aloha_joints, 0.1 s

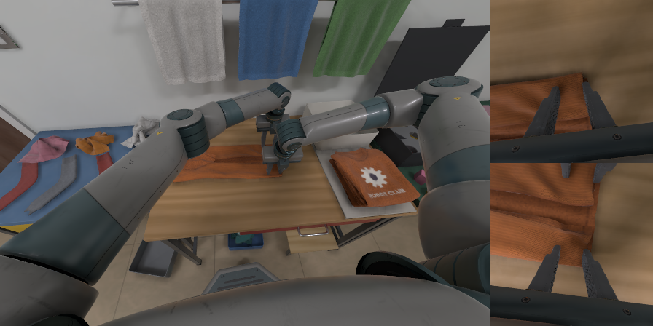R joints 87 44 -109 128 61 -75 95, 515 -202 25, 23 -2 -97, -9 -100 0, 38. L joints 78 -18 -89 45 75 -84 -121, 654 -213 24, 5 0 -100, -9 -100 0, 40. Torso joints 667. Base. Camera 130 -15 605, 60 -10 -79, -17 -99 0
[1.357, -0.314, -1.550, 0.793, 1.315, -1.460, -2.117, 0.31, 1.523, 0.769, -1.907, 2.231, 1.070, -1.314, 1.658, 0.30, 0.667, 0.000, 0.000, 0.000]

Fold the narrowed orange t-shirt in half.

[1.352, -0.314, -1.552, 0.791, 1.312, -1.456, -2.117, 0.31, 1.518, 0.769, -1.909, 2.228, 1.063, -1.311, 1.658, 0.30, 0.667, 0.000, 0.000, 0.000]
